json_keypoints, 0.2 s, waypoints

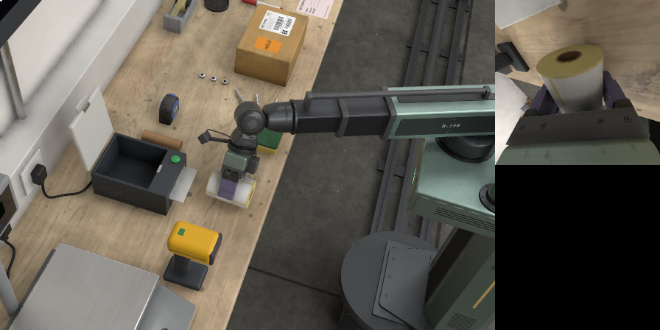R 577 337 949, 2 48 -87, -3 -87 -48, 71. Camera 374 1249 2213, 12 -61 -78, -95 -30 10
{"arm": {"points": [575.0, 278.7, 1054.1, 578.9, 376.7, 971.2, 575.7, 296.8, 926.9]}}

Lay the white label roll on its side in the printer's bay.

{"arm": {"points": [574.3, 263.8, 1058.8, 578.4, 368.6, 987.0, 575.7, 301.4, 937.4]}}
